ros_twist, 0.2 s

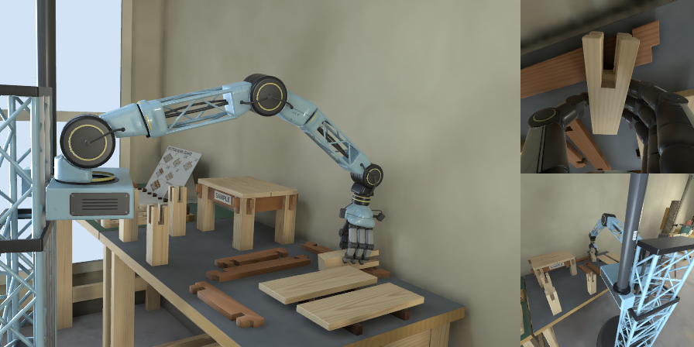R 899 91 67, -12 4 -99, -2 -100 -4, 54, tips 0 -40 176, 30 37 179, 0 37 179, -30 37 179. Base. Camera 106 -1370 565, 30 94 -15, 95 -29 5

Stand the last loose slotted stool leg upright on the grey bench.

twist: {linear: {x: 0.000, y: 0.000, z: 0.000}, angular: {x: 0.00, y: 0.00, z: 0.00}}
gripper: {position: 0.036}
thumb: {thumb_x: 0.000, thumb_y: 0.134, thumb_z: -0.044}
index: {index_x: 0.000, index_y: -0.072, index_z: -0.019}
middle: {middle_x: 0.000, middle_y: -0.072, middle_z: -0.019}
ring: {ring_x: 0.000, ring_y: -0.072, ring_z: -0.019}
cmd_vel: {linear: {x: 0.000, y: 0.000}, angular: {z: 0.00}}
